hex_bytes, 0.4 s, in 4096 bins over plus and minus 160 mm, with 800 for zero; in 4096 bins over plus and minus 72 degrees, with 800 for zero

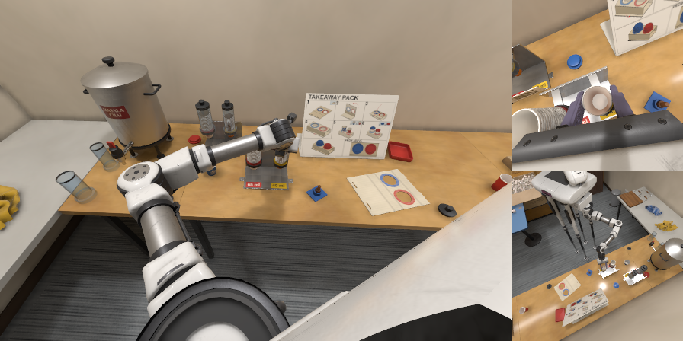R 102 518 580, 14 79 60, 97 0 -23, 44. Base. Camera 706, 0 74 67, 100 0 0

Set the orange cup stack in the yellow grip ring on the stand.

7FD8058017FB7F57FD73B800800800
